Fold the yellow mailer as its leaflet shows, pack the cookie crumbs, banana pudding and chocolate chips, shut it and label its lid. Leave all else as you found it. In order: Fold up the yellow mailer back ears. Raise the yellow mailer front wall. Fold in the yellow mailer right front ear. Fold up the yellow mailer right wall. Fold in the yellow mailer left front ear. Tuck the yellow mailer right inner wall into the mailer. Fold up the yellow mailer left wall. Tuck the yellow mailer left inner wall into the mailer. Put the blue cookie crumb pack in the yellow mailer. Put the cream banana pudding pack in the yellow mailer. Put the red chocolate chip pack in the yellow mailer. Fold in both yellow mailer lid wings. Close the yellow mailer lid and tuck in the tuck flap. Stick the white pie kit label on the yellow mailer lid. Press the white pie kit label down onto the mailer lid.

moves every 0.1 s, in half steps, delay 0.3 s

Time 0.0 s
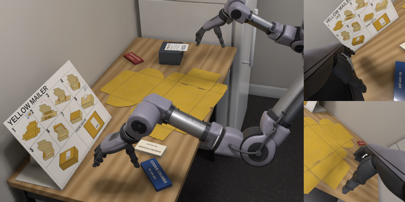C535 R552695643500600500406500535096t515488623i526605624m505606625r484606622l460602603e645681610 L458702464500600500594500465096t515512623i526395624m505394625r484394622l460398603e558675443

hold
Lt507496501i500497499m500499500
Lt537474501i501491496m500491499r500496499
Lt558443487i503475486m500478495r499486495l499495497
Lt550418467i504468477m500461483r497472485l498490493
Lt510413453i503471476m500465479r497470480l496483486
Lt485439464i502485485r498479484l496484484
Lt480470483i500496496m500492492r499491492l498493493
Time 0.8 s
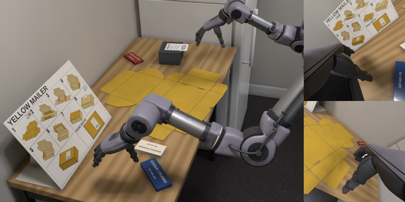C535 R552695643500600500406500535096t515488623i526605624m505606625r484606622l460602603e645681610 L459702464500600500594500465074t575459611i528373613m505369620r482378616l459393600e558675443

Lt490492497i500498498m500499499
Lt493502506i499507506m500524517r501512510l500499498
Lt490510513i498518514m500582518r506556521l506525514
Lt482517516i497524517m500606478r509596494l514567507
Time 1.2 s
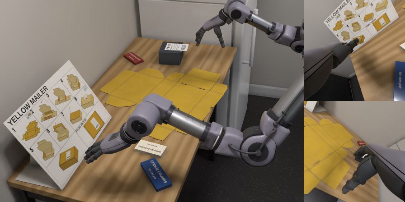C535 R552695643500600500406500535096t515488623i526605624m505606625r484606622l460602603e645681610 L458702464500600500594500465031t561400576i530360601m505348603r480358600l457381590e558675443

Lt477518512i498516510m500579442r507586451l516580472
Lt482512506i499509505r503546443l510552450
Lt492505501i499508504
Lt497503501m500499493r500500491
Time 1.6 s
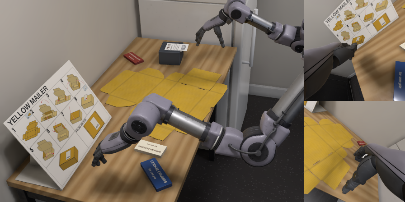C535 R552695643500600500406500535096t515488623i526605624m505606625r484606622l460602603e645681610 L459702464500600500594500465000t543415593i527382618m505457590r489455597l471449596e558675443

Lr500499494l500499496
Rt507504501i500503499m500501500 Lt498502500
Rt537527501i501509496m500509499r500504499 Lt499501500
Rt558557487i503525486m500522495r499514495l499505497
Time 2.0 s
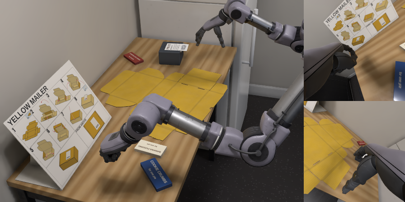C535 R552695643500600500406500535096t515488623i526605624m505606625r484606622l460602603e645681610 L459702464500600500594500465000t534421594i526390621m505460565r489463563l473464556e558675443

Rt550581467i504532477m500539483r497528485l498510493
Rt510587453i503529476m500535479r497531480l496517486
Rt485561464i502515485l496516484
Ri501504496m500508492l498507493
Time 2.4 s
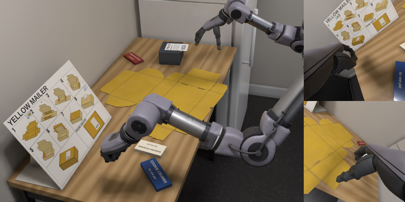C535 R552695643500600500406500535081t565526619i528621617m505623623r483616619l460605602e645681610 L459702464500600500594500465000t532422594i526390622m505459564r489463559l473464555e558675443

Rt487509497i500502498m500501500
Rt494497506i499493506m500475517r501489509l500501498
Rt491489513i498482514m500417518r506440521l506475514
Rt484483516i497476517m500393477r509402492l514433507
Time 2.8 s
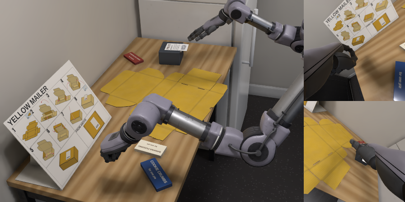C535 R552695643500600500406500535030t561601576i530640601m505653603r480642601l457618590e645681610 L459702464500600500594500465000t532422594i526390622m505459564r489463559l473464555e558675443

Rt478483512i498484510m500422442r507414450l516420472
Rt483490505i499491505m500471446r503458439l510448450
Rt491494501i499492504
Rt496496501m500501493
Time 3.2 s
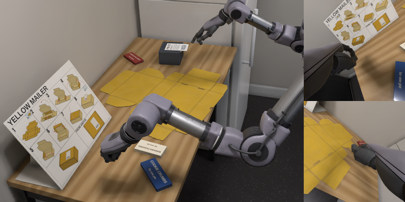C535 R552695643500600500406500535000t543585593i527618618m505542590r489544595l471551596e645681610 L459702464500600500594500465000t532422594i526390622m505459564r489463559l473464555e558675443

Rm500500497l500501496
R485514487501490502500i500499500r500500499 L501508513501508502500
R462534469500476504500 L502518530503522503500
R446548454499466507500 L505526541503532503500
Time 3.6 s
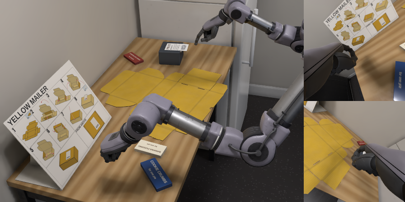C535 R552695643500600500406500535000t533579594i526610622m505541564r489538559l473536555e645681610 L459702464500600500594500465000t532422594i526390622m505459564r489463559l473464555e558675443

R441552452499464507500 L503528547503534503500
R442554454501462506500 L506530548503534503500
R442552454501462508500 L505528546503534503500
R440554450500462509500 L505528546504536505500
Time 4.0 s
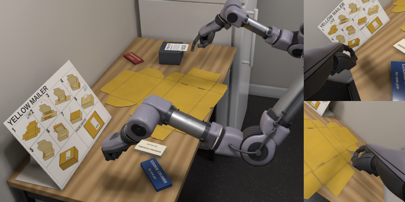C535 R544703636497600500402497518000t533578595i526610621m505540564r489537559l473536555e637685601 L459706471498600502586502450000t532422594i526390622m505459564r489463559l473464555e558676446

R443552451499464507500 L503528545504536505500
R444552453501464506500 L503528547503534503500
R441552452501462508500 L504530549503534503500
R457538462501472506500 L505528546503534503500
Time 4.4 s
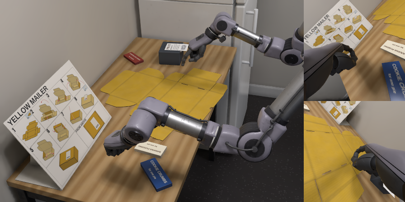C535 R532714626492600498401492491000t533578595i526610621m505540564r489537559l473536555e626686593 L460712480497600505571506430000t532422594i526390622m505459564r489463559l473464555e556676451

R479516483 L504530544503534503500
R497504497 L505530546503536503500
L506530548505534502500
L502520534503526503500
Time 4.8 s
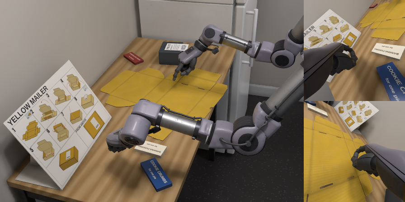C535 R521723617489599496406488469000t533578595i526610621m505540564r489537559l473536555e618685589 L461719491496600508548509413000t532422594i526390622m505459564r489463559l473464555e552674457

L501508517
hold
hold
hold
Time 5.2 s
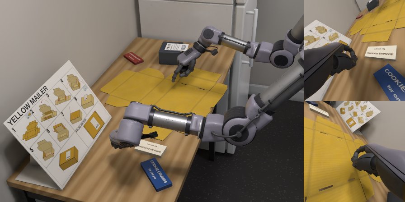C535 R521723618489599497406488469000t533578595i526610621m505540564r489537559l473536555e618685589 L462723499496599511532512406000t532422595i526390622m505459564r489463559l473464555e548670462

L499500498 B501495498
B505483492
R502500504500498500500 B510467484
B513454477
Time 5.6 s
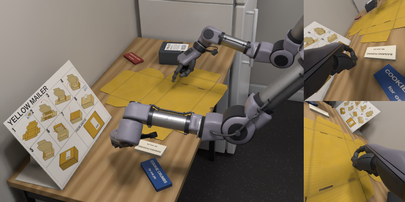C535 R521723618489599496406488469000t533578595i526610621m505540564r489537559l473536555e618685590 L462723499496599511532512406000t532422595i526390622m505459564r489463559l473464555e548670462

R500496511500500500500 B514449474
B514450475
B512458479
L499500498 B508472486
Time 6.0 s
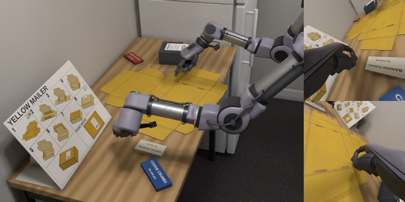C535 R530723642488599497404488474000t533578595i526610621m505540564r489537559l473536555e624685608 L463723527497599512526512404000t532422595i526390622m505459564r489463559l473464555e547670485

R499502494 B503488494
hold
hold
hold
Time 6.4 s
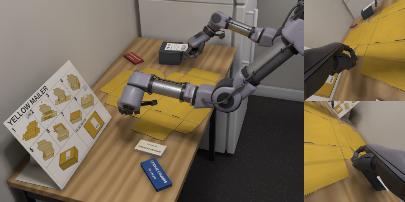C535 R537723661488599497403488479000t533578595i526610621m505540564r489537559l473536555e630685622 L465723549497599512522512403000t532422595i526390622m505459564r489463559l473464555e547670502

hold
hold
hold
hold
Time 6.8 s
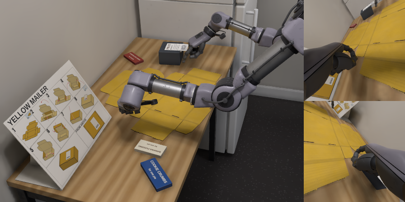C535 R537723659488599497403488478000t533578595i526610621m505540564r489537559l473536555e630685621 L465723547497599512522512403000t532422595i526390622m505459564r489463559l473464555e547670501

R500502500 L500502500
R500512500e500512500 L500512500e500512500
R500528500e500530500 L500528500e500530500
R502542499e500542500 L502542499e500542500
R500546500e500544500 L500546500e500544500
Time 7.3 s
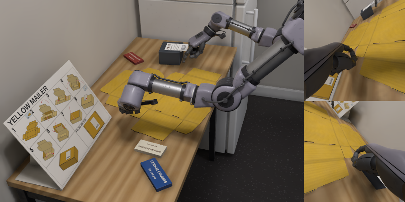C535 R536723659488599497403488478000t533578595i526610621m505540564r489537559l473536555e630685621 L465724547497599512522512403000t532422595i526390622m505459564r489463559l473464555e547671501

R500542500e500544500 L500542500e500544500
R500528500e500532500 L500528500e500534500
hold
hold
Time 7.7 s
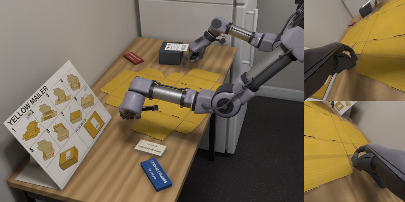C535 R536733659488599497403488478000t533578595i526610621m505540564r489537559l473536555e630694621 L465733547497599512522512403000t532422595i526390622m505459564r489463559l473464555e547680502

hold
hold
hold
R500510500 L499510503
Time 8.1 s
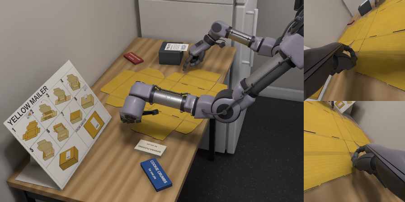C535 R537734659488599497403488478000t533578595i526610621m505540564r489537559l473536555e630696621 L465734547497599512522512403000t532422595i526390622m505459564r489463559l473464555e547682501

R499522498 L500522504
R498526496 L502524505
R494522492 L506522508
R492516486 L508516514
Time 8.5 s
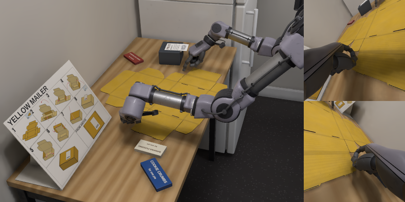C535 R537737659488599497403488478000t533578595i526610621m505540564r489537559l473536555e630696621 L465737548497599512522512403000t532422595i526390622m505459564r489463559l473464555e547681502

R490514483 L513514518
R497510484 L515510513
R501508487 L514508507i500497499
R503504488 L513504505
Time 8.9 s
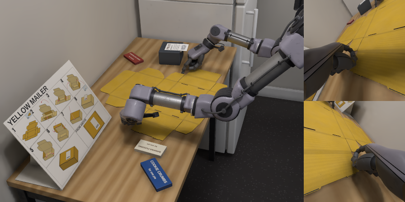C535 R534738658486599497403486479000t533578595i526606622m505540564r489537559l473536555e629696619 L465738550496599513522514404000t532422595i526394623m505459564r489463559l473464555e548682503

R504498489i501506499 L513498505i501495498
R502488490 L511490506i501494498
R499478492i501507498 L510478507
R492460486i501505498 L508460514500504500500i501492497
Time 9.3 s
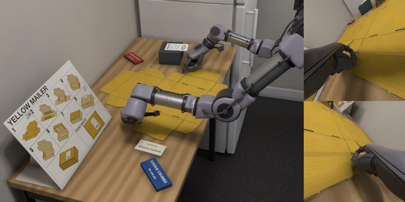C535 R535738657487599497403487480000t533578595i526605623m505540564r489537559l473536555e629697619 L466738550497599512523513404000t532422595i526396623m505459564r489463559l473464555e549683503

R485446481i501507497 L513448523i501491497
R477448473500492500500i501509497 L515450533499508498500
R469456466498488501500i501512496 L517458543499512498500i501487496
R459476462497482499500 L518478555501518497500i502486495
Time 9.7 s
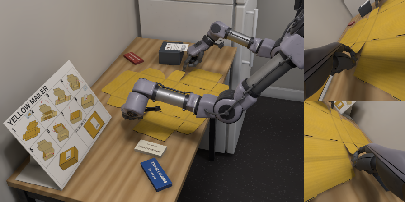C535 R533729655488599498403488479000t533578595i525600624m505540564r489537559l473536555e627696618 L468729552496599512522512403000t532422595i526399624m505459564r489463559l473464555e550684503

R452492462499478498500i501511495 L516492559500522500500i501488495
R449496466502476499500i501509496 L507496560500524500500i501493496
R449500466500478500500 L510500561500522500500
R451510465500478500500 L511510559500522500500i500496498
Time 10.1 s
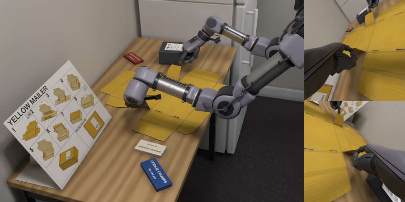C535 R525724648488599495407488467000t533578595i527613620m505540564r489537559l473536555e618693616 L471724563498599513509513401000t532422595i527385619m505459564r489463559l473464555e548682510

R455518468500480500500i500501499 L512518556500520500500i500500501
R460528465500486500500 L512528552500514500500i500502501
R470538467500492500500i500499500 L517538543500508500500
R480550470i500497501 L518550531i500502501
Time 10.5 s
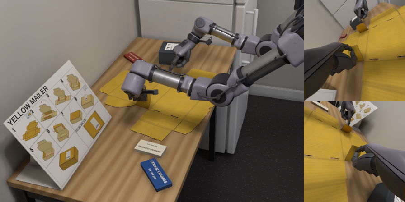C535 R516726641489599494412488454000t533578595i527618618m505540564r489537559l473536555e608688614 L473726574501599513496513401000t532422595i527381618m505459564r489463559l473464555e545675520

R486550478i500496502 L514550522
R492534486i500496502 L508534512
Ri500497502 L504512505i500503501
Ri500498501 Li500504502
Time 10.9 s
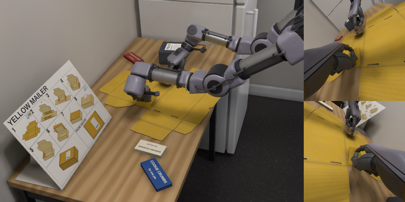C535 R511735635490599494414488451000t533578595i527615619m505540564r489537559l473536555e603685611 L476736581501599513492513401000t532422595i527385619m505459564r489463559l473464555e544671526

Ri500497501 L504508500i500504502
R504508498i500496501 Li500505502
R506508499503498497500i500496502 L507508497496498500500
R510508498503494497500 L513508494496496500500i499505502
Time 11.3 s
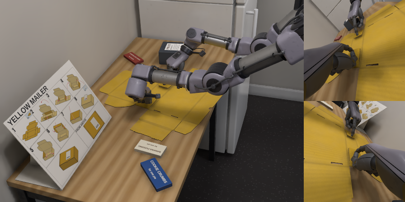C535 R510736635488599493414486451000t533578595i527613620m505540564r489537559l473536555e603685611 L476736582501599514492514401000t532422595i527386620m505459564r489463559l473464555e544671526

R512508497501492497500 L518508492496494500500i499507503
R514508496501492497500i499494502 L526510488496494500500i499507503
R515508495503492497500 L531510486496492500500i499508503
R515508495503492497500i499493503 L534510483496492500500
